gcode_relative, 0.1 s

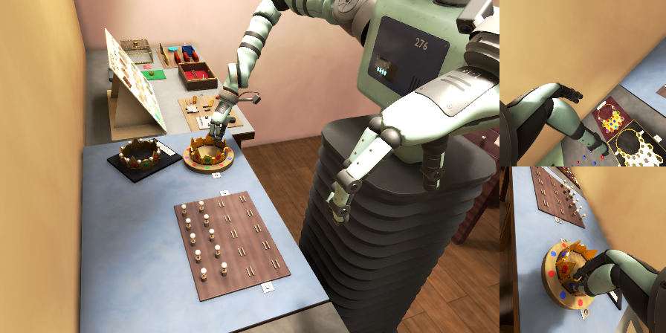R 356 -357 53, 5 -1 -100, 80 60 4, 1, tips 12 32 105, 20 46 106, 5 46 106. L 420 372 462, 0 0 -100, -100 0 0, 81, tips 13 10 103, 18 -89 104, 3 -90 105. Base. Camera 615 533 651, -31 -73 -61, -94 34 6

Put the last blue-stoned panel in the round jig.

T1 G91 G1 X0.0 Y0.0 Z0.0 A0.0 B0.0 C0.0 S4.4
T1 M100 (thumb) -0.1 -1.7 0.5
T1 M100 (index) 0.1 1.2 0.2
T1 M100 (middle) 0.0 1.2 0.3
